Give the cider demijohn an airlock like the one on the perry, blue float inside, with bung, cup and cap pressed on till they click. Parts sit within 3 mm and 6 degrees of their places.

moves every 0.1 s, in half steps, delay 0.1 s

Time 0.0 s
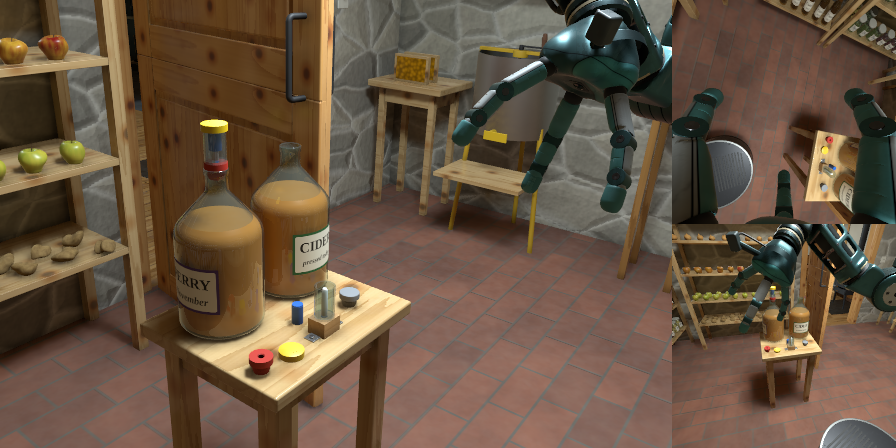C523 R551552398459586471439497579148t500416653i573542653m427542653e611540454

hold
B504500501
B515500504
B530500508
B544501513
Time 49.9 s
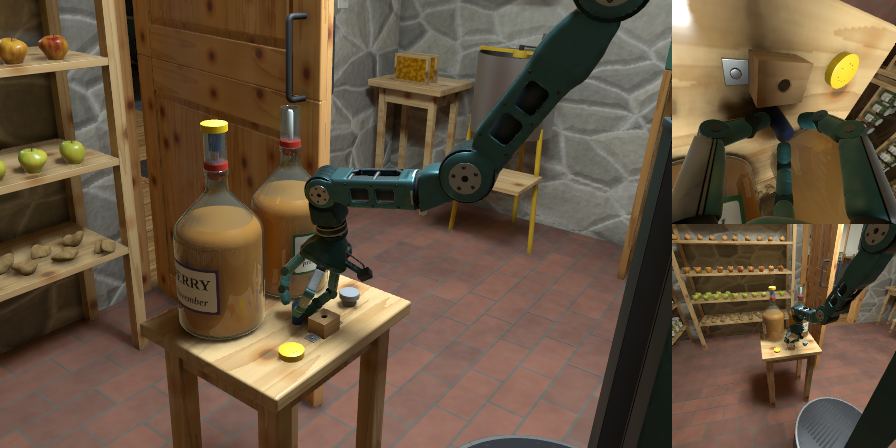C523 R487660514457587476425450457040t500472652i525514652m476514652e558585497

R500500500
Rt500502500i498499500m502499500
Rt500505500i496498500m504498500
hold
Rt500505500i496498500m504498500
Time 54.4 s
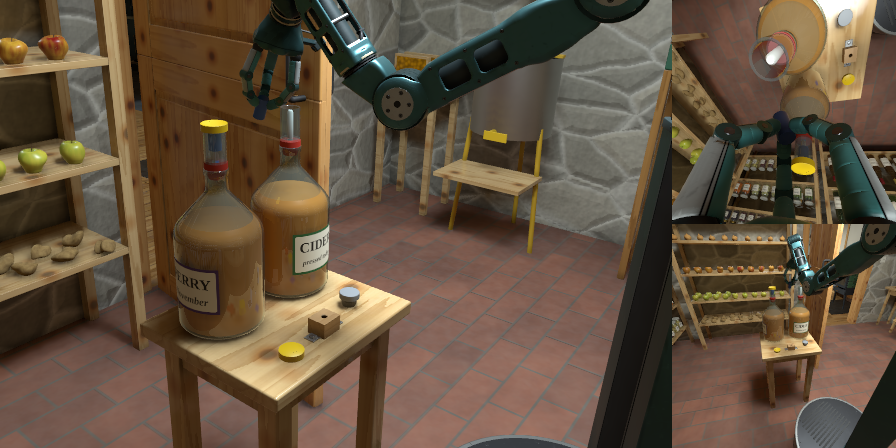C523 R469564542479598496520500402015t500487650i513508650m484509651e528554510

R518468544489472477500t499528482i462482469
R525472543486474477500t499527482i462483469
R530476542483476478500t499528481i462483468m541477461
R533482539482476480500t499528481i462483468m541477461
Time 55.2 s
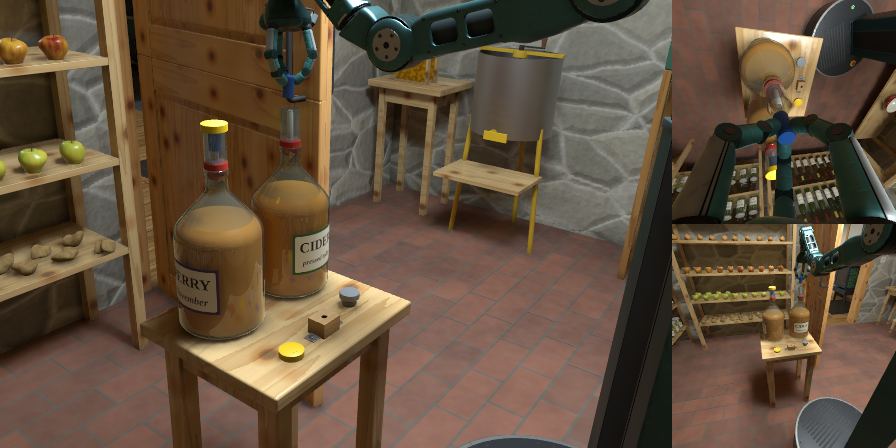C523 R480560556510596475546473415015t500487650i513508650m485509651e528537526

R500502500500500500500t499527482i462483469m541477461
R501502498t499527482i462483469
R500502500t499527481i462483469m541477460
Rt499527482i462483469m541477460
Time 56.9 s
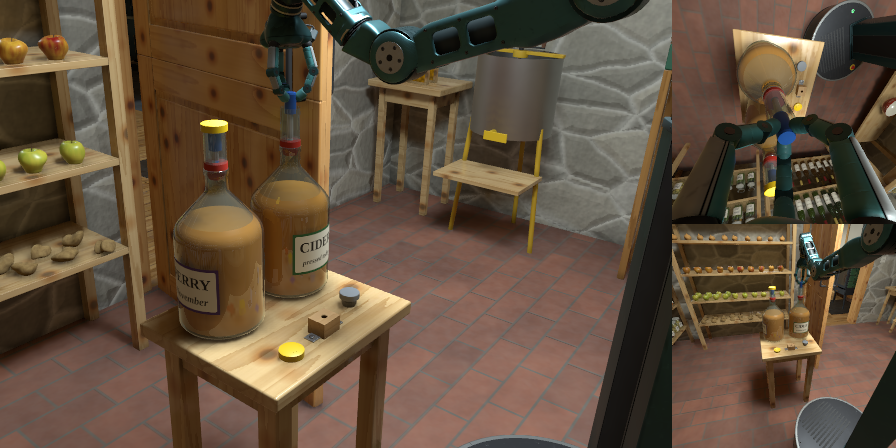C523 R480568556510597477546475415015t500487650i514508650m485509651e529543525

Rt499527482i462484469m540478462
Rt499527482i462484470m540478462
Rt499521487i470486479m533482474
Rt500507497i488495495m513493494
R500498500t500499500i500500501m500500501
Rt500499500i501500500m499500500
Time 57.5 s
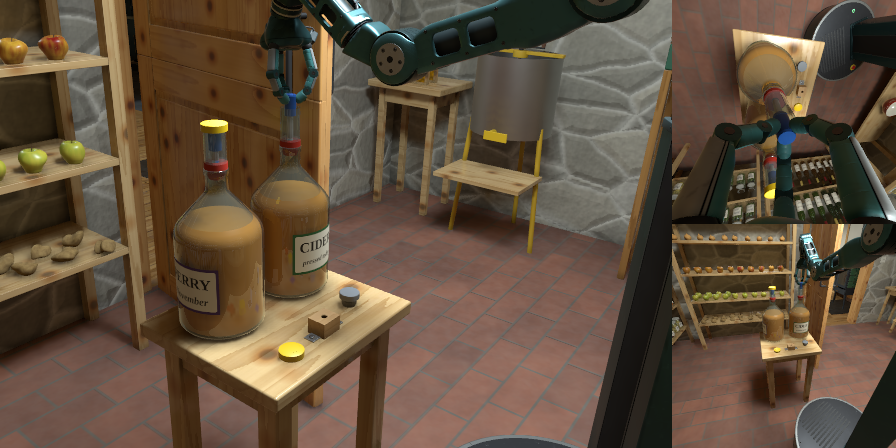C523 R480568556510597477546475415016t500486651i514508651m484509651e529543525

Rt500499499i501501499m499500499
Rt500499500i501501499m499500499
Rt500493500i504503499m496502499
Rt500489501i508505500m492504500
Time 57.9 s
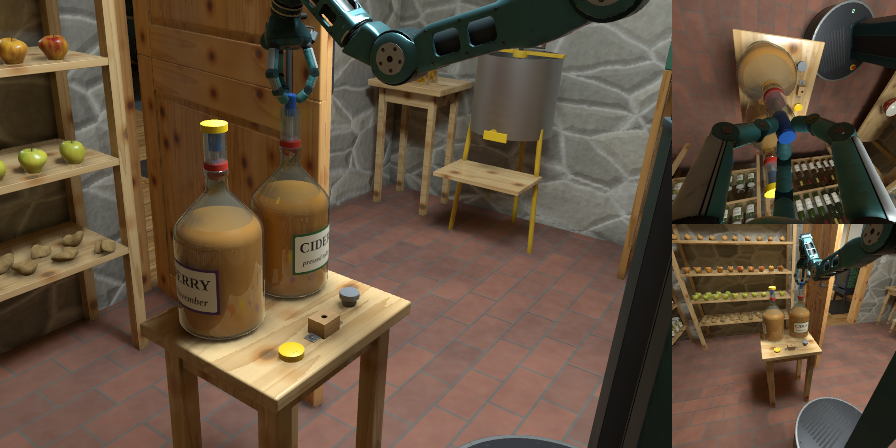C523 R480568556510597477546475415021t500483651i516510651m482511651e529543525

Rt500490501i507504501m493504501
Rm496502501
Rt500498501
Ri501501501
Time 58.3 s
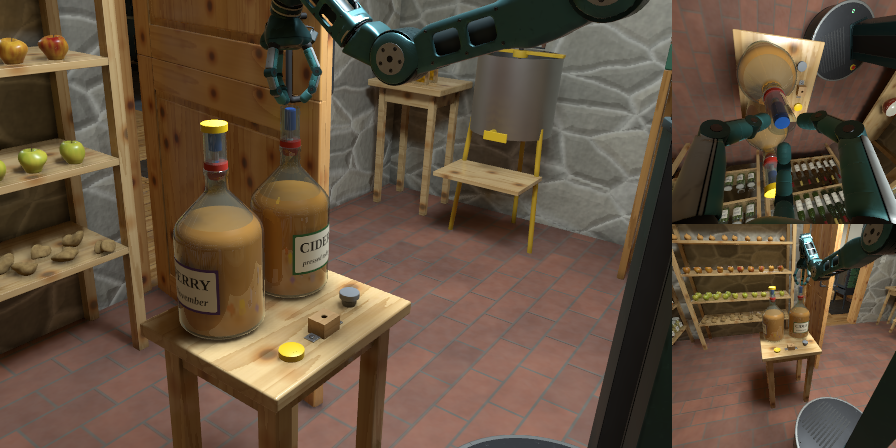C523 R480568556510597477546475415039t500473652i523514652m475514652e529543525

R500498500
hold
hold
hold
R495478492504498505500t500494500i505503500m495503500
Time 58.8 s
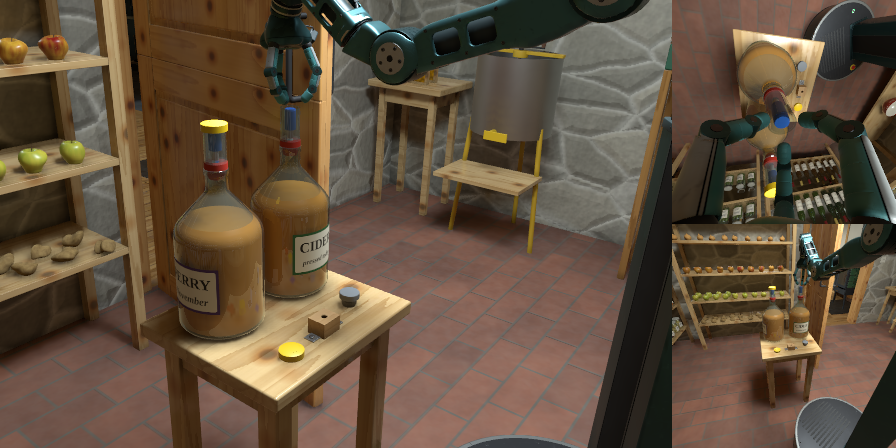C523 R480567556510597477546475415040t500472653i524514653m475514652e529543525

R490460482508496510500t500488500i510506500m491505500
R484466465516494519500m491505500
R483492452522492525500
R485514441523492528500
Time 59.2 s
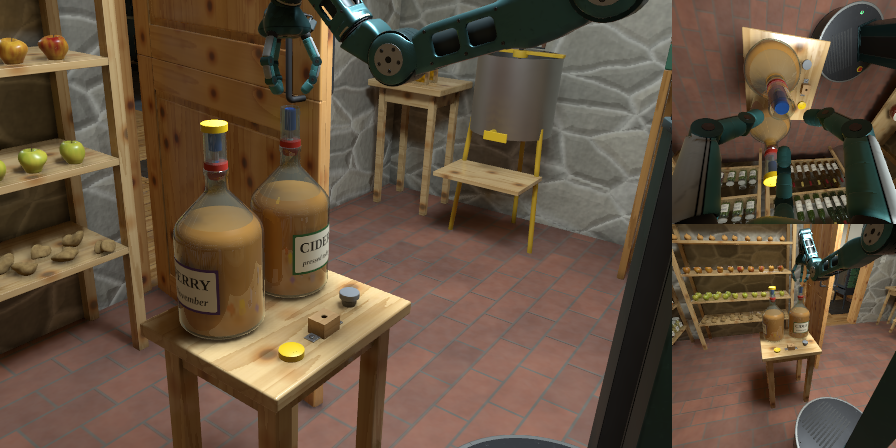C523 R477562551501599485550487415060t500461653i533519653m467519652e529548519

R489524437523492528500
R499534433522490530500
R505542430522490530500
R510556426522488530500
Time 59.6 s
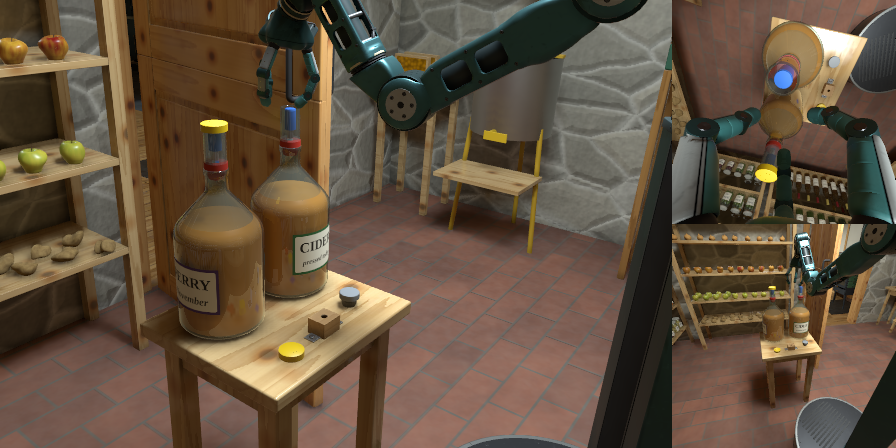C523 R475567539480598500556512418063t500460653i534520653m466520652e537566506

R512568423520486529500
R516580421518484525500
R518586422515484518500
R521590424510482511500
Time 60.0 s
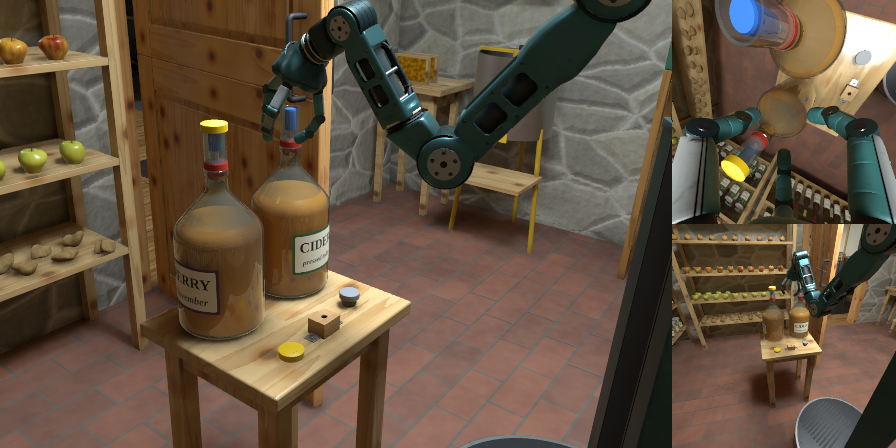C523 R477581523461592511559534427063t500460653i534520653m466520652e556585492

R522590426507482504500
R522590429504482500500
R521590431503482495500
R522592434500484488500
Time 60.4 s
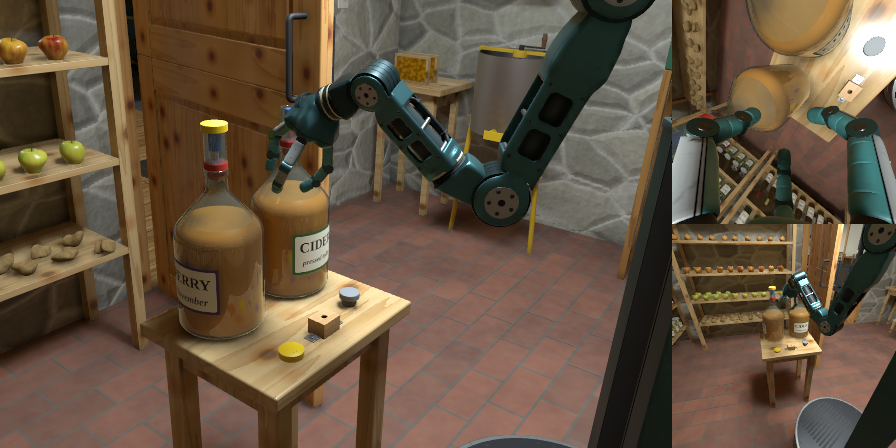C523 R482600508457590510567539437063t500460653i534520653m466520652e574592485

R520596437499484483500
R514600443499484478500
R508602449497484475500
R501602453496484469500
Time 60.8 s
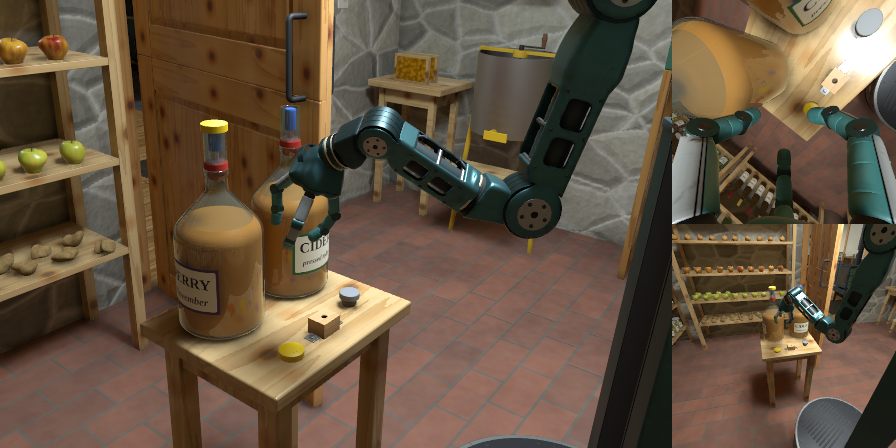C523 R485619496468595506578530445063t500460653i534520653m466520652e579593483

R496604457495486466500
R490602466495486466500
R491600473497488467500
R494586482496492476500
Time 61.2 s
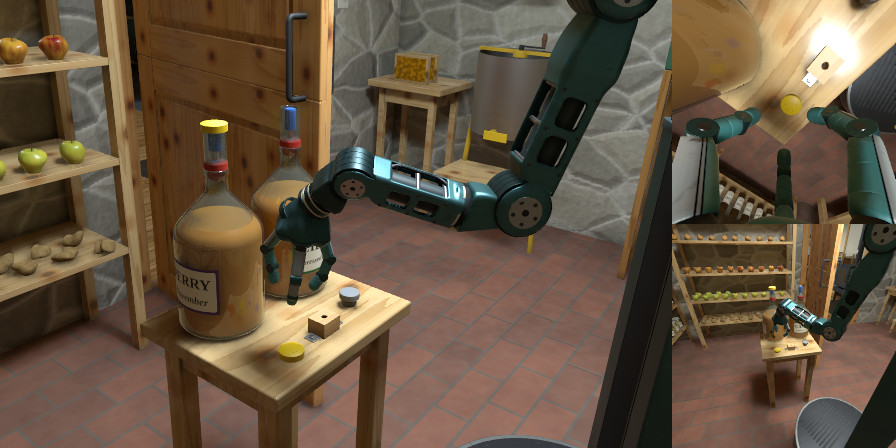C523 R485641488491600501588508453063t500460653i534520653m466520652e570591481

R497566489497496486500
R502538497
R500516500
hold
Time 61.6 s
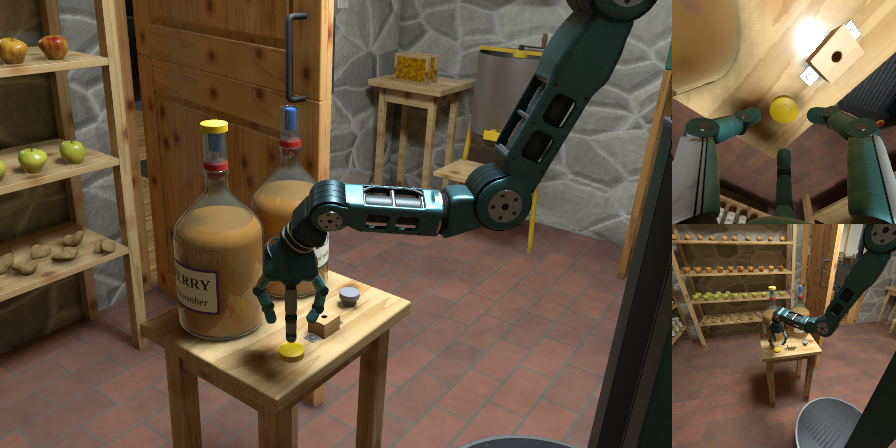C523 R485653486501600500590499455063t500460653i534520653m466520652e566590481

R500500500
R500500500
hold
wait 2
R502522501t500501500i499499500
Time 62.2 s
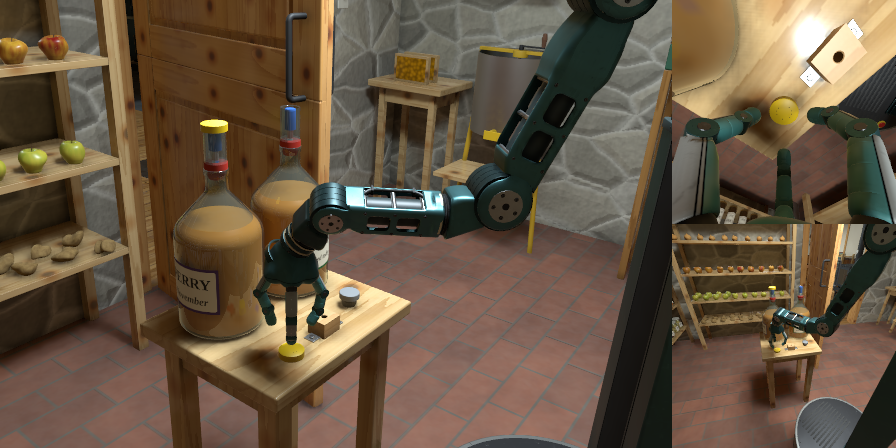C523 R485653486500600500589500455063t500460653i534520653m466520652e566590481

R502546501t500510498i487493497m512493497
R502560501t500502500i498499500m501499500
R499554502502500501500t500508498i490494497m510494498
R500536500t500498501i504502501m497502502
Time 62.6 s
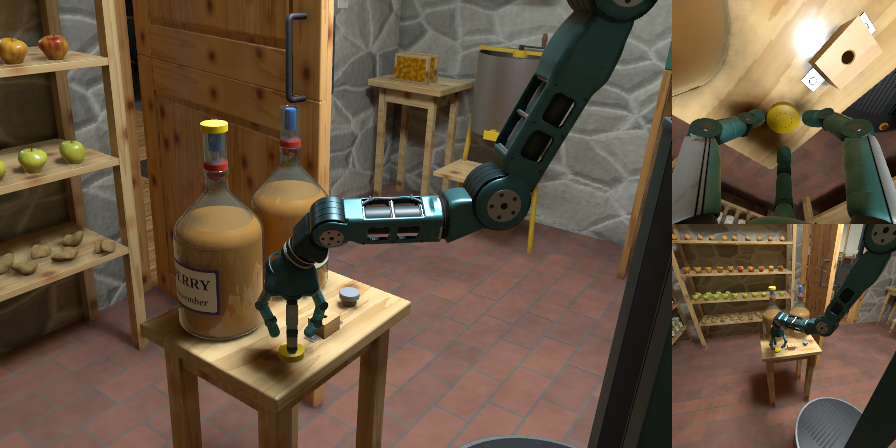C523 R485662486501600500589499455051t500465652i528516652m471517651e564589481

R500516500
hold
hold
Rt500499500
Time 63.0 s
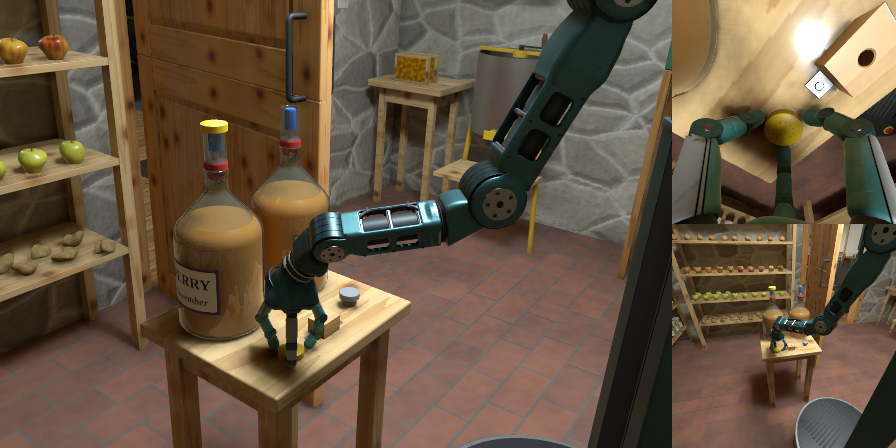C523 R485666486500600500589500455055t500464653i531518652m469518653e564589481

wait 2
Rt500505500i496498500m505497500
hold
Rt500505500i496498500m505497500
Rt500505500i496498500m505497500
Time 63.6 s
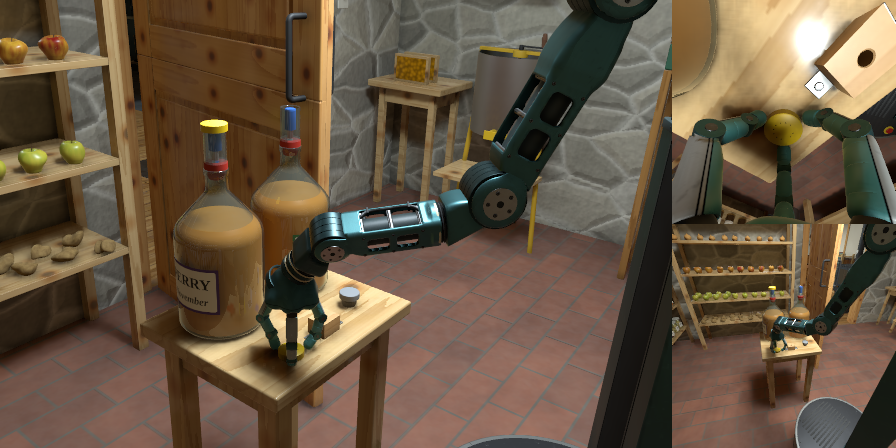C523 R485666486500600500589500455047t500469652i528516652m473515653e564589481

Rt500505500i496498500m505497500
Rt500501500i499500500m502499499
Rt500514494i483490492m518490491
Rt500527486i467481480m534481478
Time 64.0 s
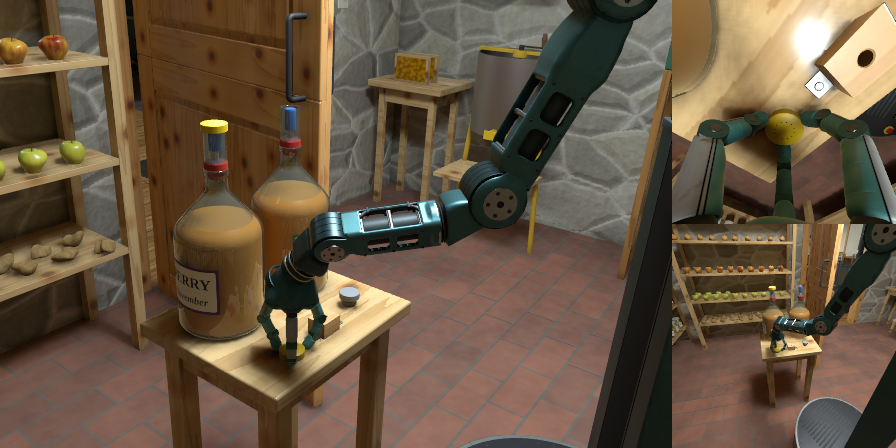C523 R485666486500600500589500455042t500471653i527515652m475514653e564589481

Rt500536479i457475468m543476466
Ri458476469m542476467
Rt500533481
Rt500532482
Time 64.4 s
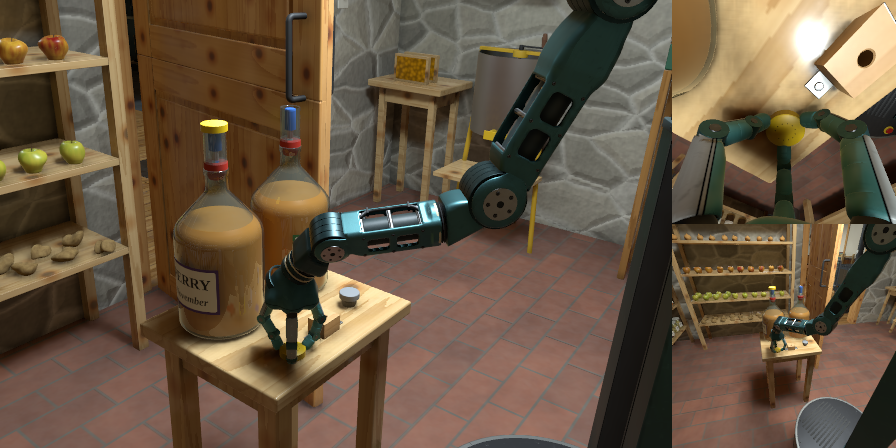C523 R485666486500600500589500455039t500474651i526515651m476514652e564589481

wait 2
R500482500
R501460503501500503500
R501432510501504510500
R503414518501506517500
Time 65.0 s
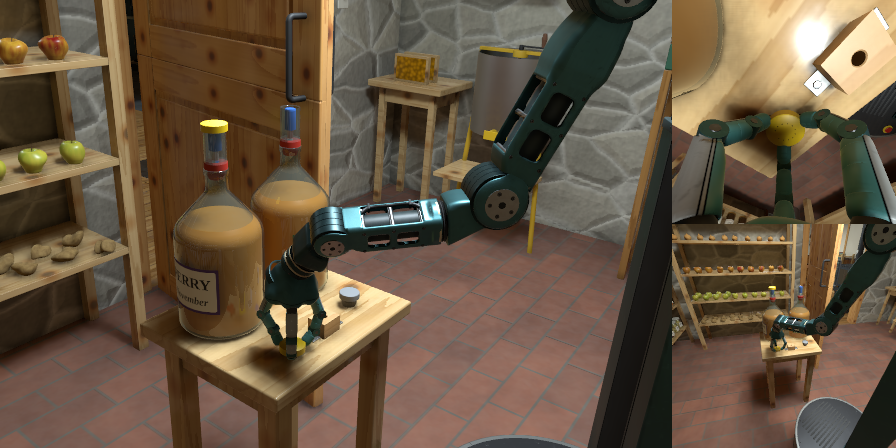C523 R485660486499600501589502455039t500474651i526515651m476514652e568590481

R507400528501510524500
R510396534503512530500
R508394540503514533500
R506392544503514530500
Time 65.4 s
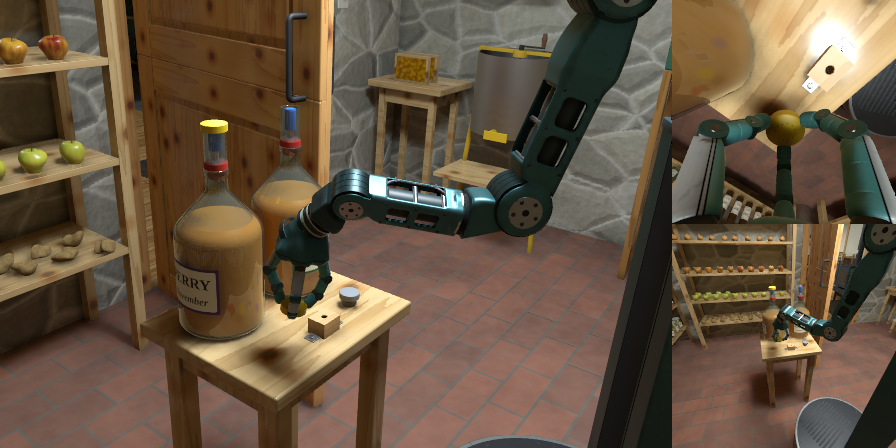C523 R486640492480598502584518449039t500474651i526515651m476514652e579593483

R503392544502514527500
R499394547503516523500i458477469m542477468
R495398551502516520500i458477469m542477468
R490398555502516515500i458477469m542477468
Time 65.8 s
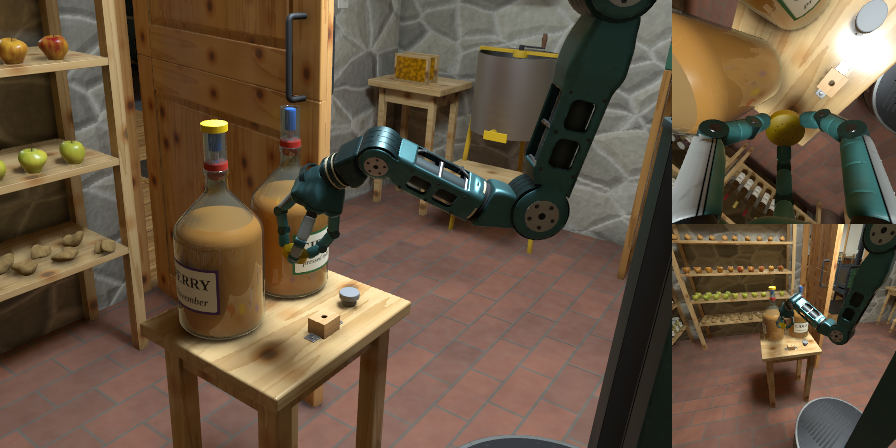C523 R486618501463593507573534441039t500474651i526515651m476514652e581594484

R487400555500516512500i458477469m542477468
R484402556500516507500i458477469m542477468
R485402559499516502500i458477469m543477468
R486402562498518499500i458477469m543477468
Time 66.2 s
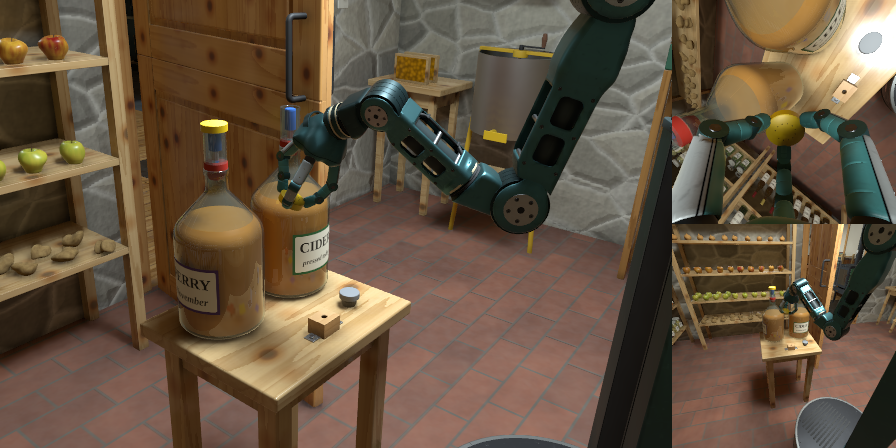C523 R483598513457589511563539433039t500474651i526515651m476514652e570591487

R485402563497518493500i458477469m543478468
R486404564496518488500i458477469m543478468
R486406569492516483500i458477469m543478468
R487412574490516478500i458477469m543478468
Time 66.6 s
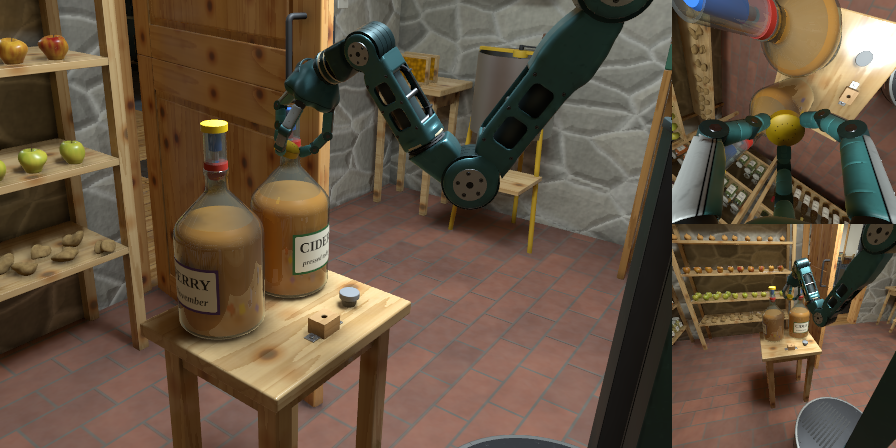C523 R480578526463592514557534425039t500474651i526515651m476514652e549580496

R487424582487516471500i457477469m543478468
R490438585487516468500i457478469m543478468
R493458587485516467500i457478469m543478468
R498478583487514468500i457478469m543478468
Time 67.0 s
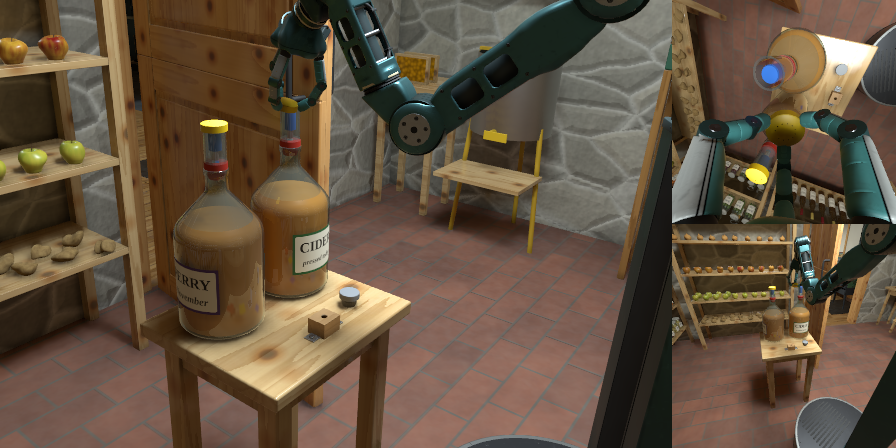C523 R478563543484598508553515416039t500474651i526515651m476514652e533560510

R503504568490512475500i457478469m543478468
R505524545493508481500i457478469m543478468
R504524524496504491500i457478469m543478468
R500512507i457478469m543478468
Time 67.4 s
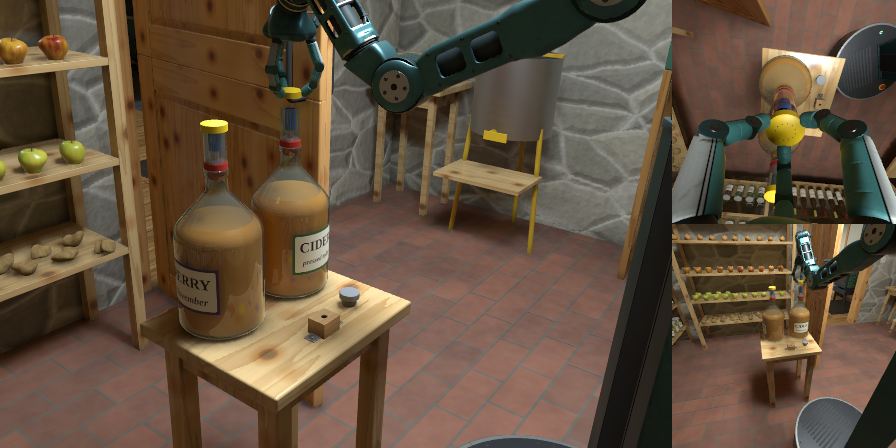C523 R479565555502600500548499412039t500474651i526515651m476514652e530552517

R500504500i457478469m543479468
Rt500532483i457478469m543479468
Ri457478469m543479468
Ri457478469m543479468
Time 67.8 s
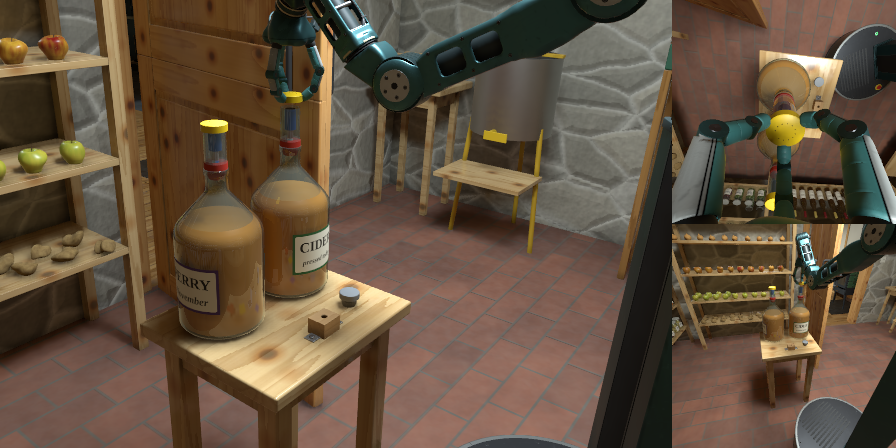C523 R479566555501600501548500412039t500474651i526515651m476514652e530552517

Ri457478468m543479467
Ri457478468m543479467
R500502500i457478468m543479467
R500504500i457478469m543479468
R500510500i457478469m543479468
R498516499501500498500i457478468m543479468
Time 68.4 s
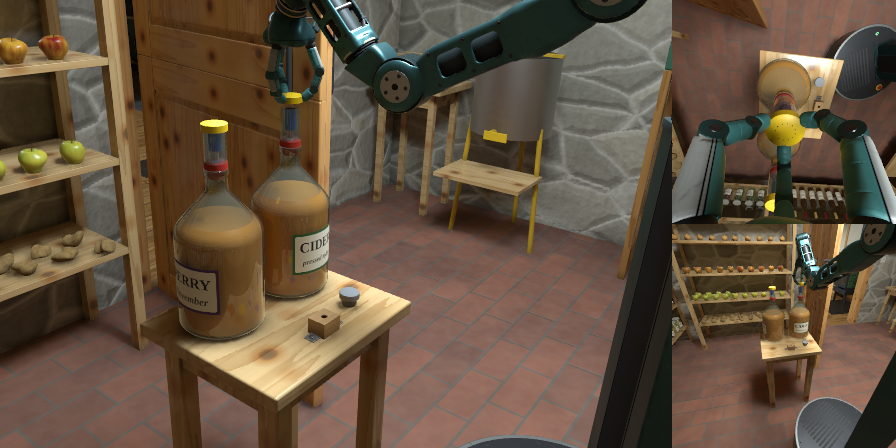C523 R479567555501600501548500412039t500474651i526515651m476514652e531553517

R498522499i457478468m543479468
R500524500i457478468m544479468
R500524500t500531483i457478468m544479467
R500524500i457478468m544479467
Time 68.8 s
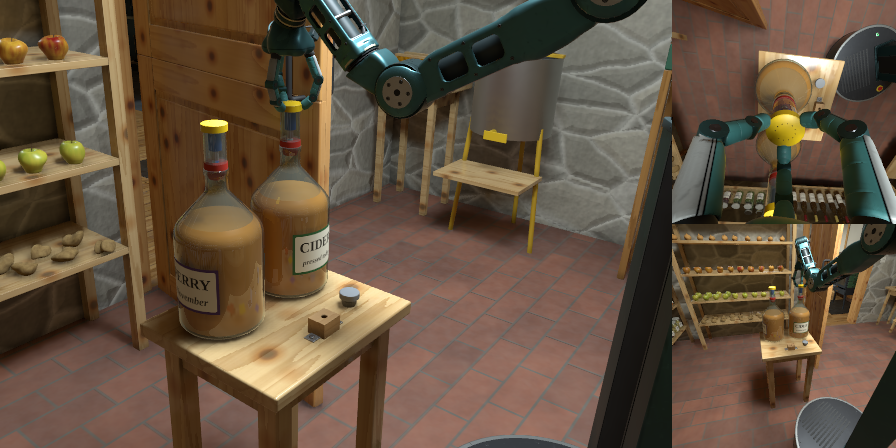C523 R479571555502600501548500412039t500474651i526515651m476514652e532555516

R500526500i457478468m544479468
R500526500i457478468m544479468
Rt500533481i459476470m541476468
hold
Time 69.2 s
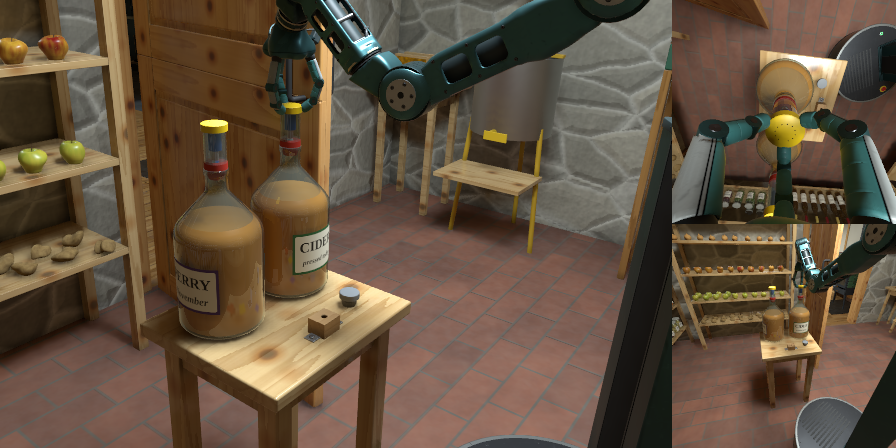C523 R479572555501600502548501412039t500473651i525515651m476514651e532556516

hold
R500516500
R500510500
R500506500
R500502500
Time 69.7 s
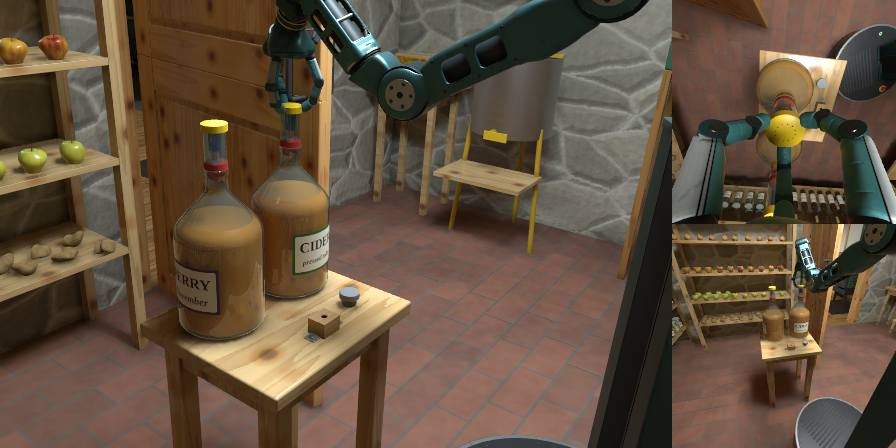C523 R479571555501600501548500412039t500474651i525515651m476514651e532556516

R500498500
R500498500
R500498500
hold
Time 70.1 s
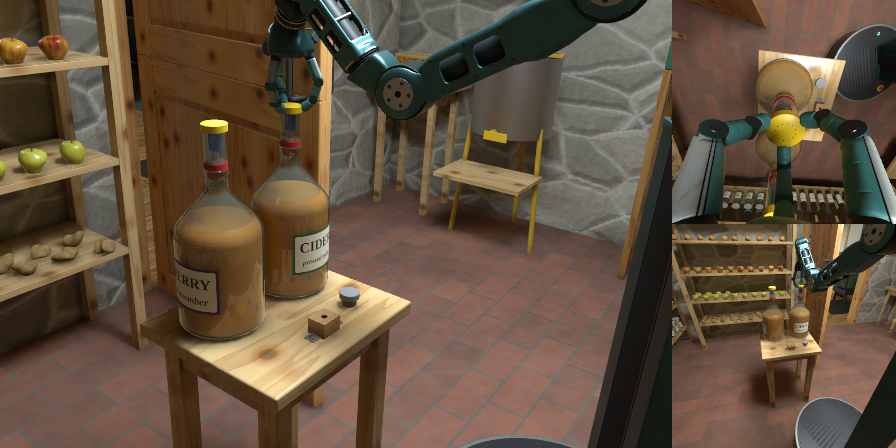C523 R479571555502600501548500412039t500474651i526515651m476514651e532555516

hold
R500500500t500518493i476486489m524486488
R500502500t500500499i499500500m501500500
Rt500499500i501500500m499500500
R500502500t500499500m499500500
Rt500499500i501500500m499500500
Rt500498500i501501500m499501500
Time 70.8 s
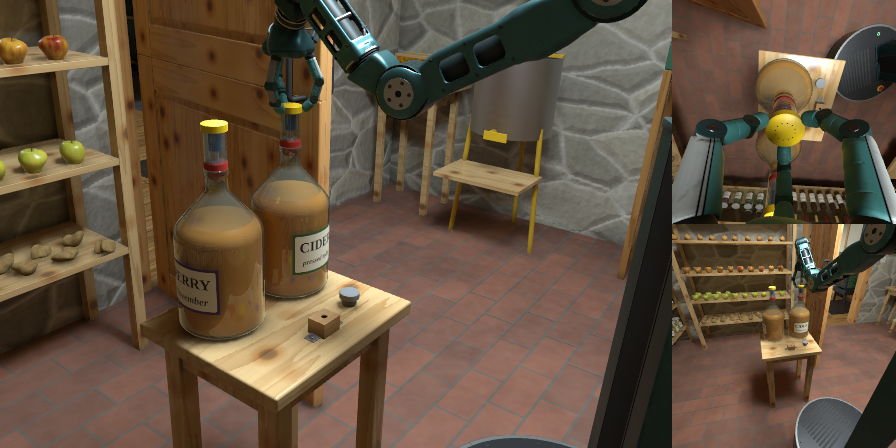C523 R479571555502600501548500412044t500471651i528516652m474515652e532555516

Rt500491500i507504500m492505500
Rt500490501i509505500m490506500
Rt500493501i506503500m493504500
Rt500497501i502501500
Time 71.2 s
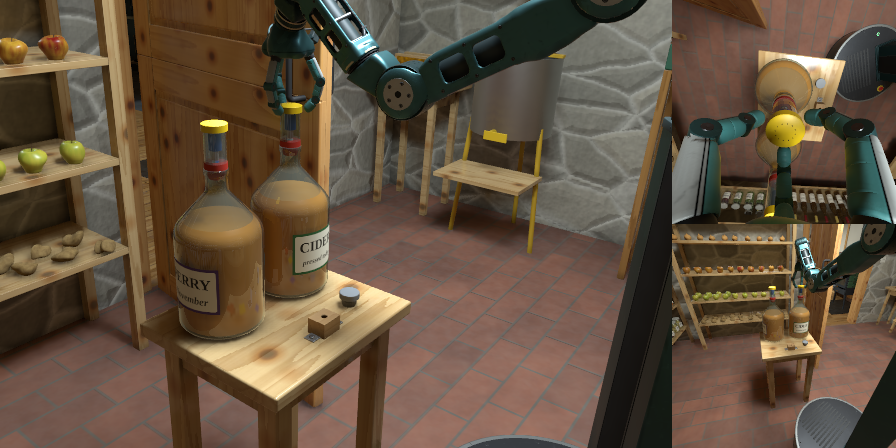C523 R479571555502600501548500412061t500462652i534520652m467519652e532555516

R500496500t500496500i502501500m498501500
R500478500t500491500i506504500m493504500
R502460497501500503500
R509450477507500511500
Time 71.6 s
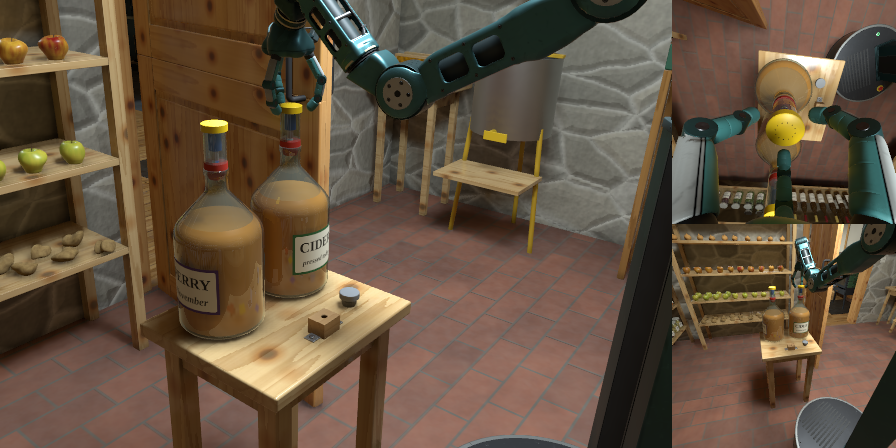C523 R479569555502600501548500412072t500455652i538522652m462522652e531554516

R518452455514500520500
R526464439517500527500
R530476432519500530500
R534484429521500531500
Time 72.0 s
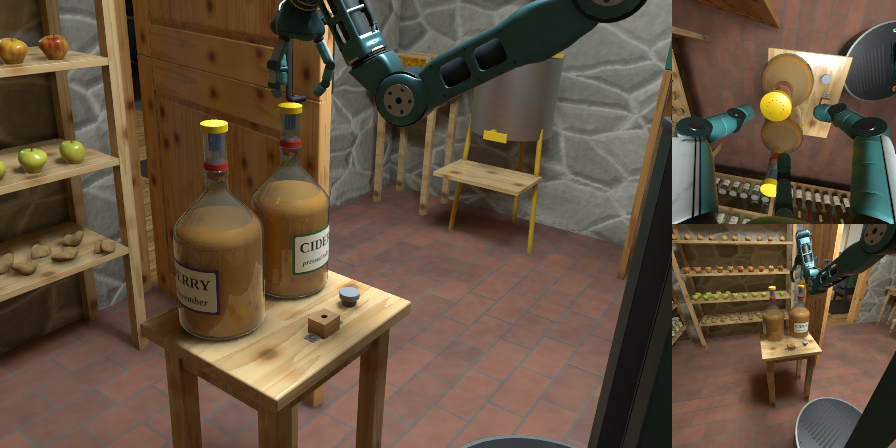C523 R483560546487599511546516413079t500452652i541524652m459524652e534562509

R534488429519500530500
R532490437517500529500
R526492446515500526500
R518494467509500515500
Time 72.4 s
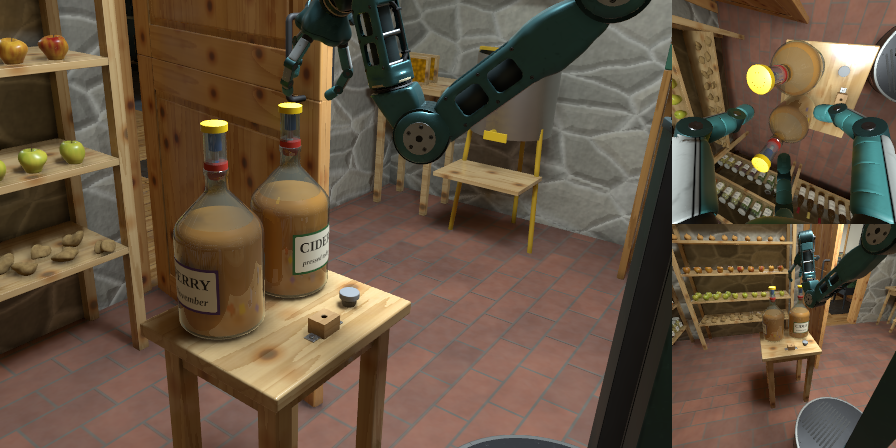C523 R489557533465591524540537416079t500452652i541524652m459524652e541573497

R507498485
R502500497500500500500
hold
hold
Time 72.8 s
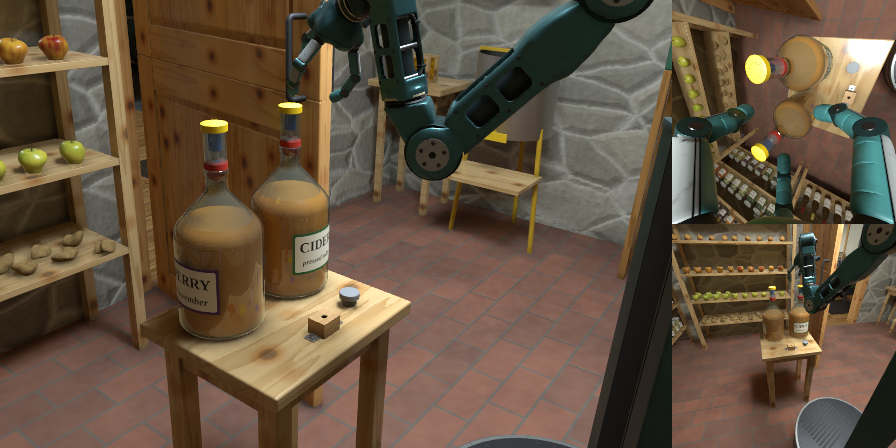C523 R490556530461588526539541418079t500452652i541524652m459524652e542575495

hold
hold
hold
hold
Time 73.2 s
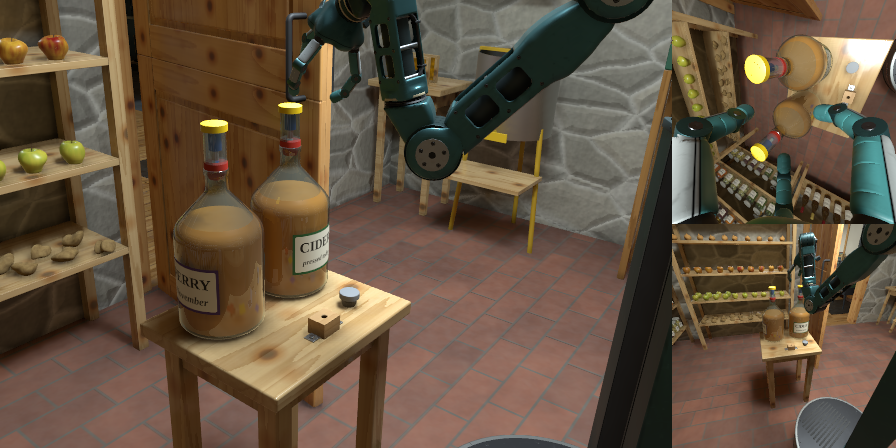C523 R490556530461588526539541418079t500452652i541524652m459524652e542575495

hold
hold
hold
hold
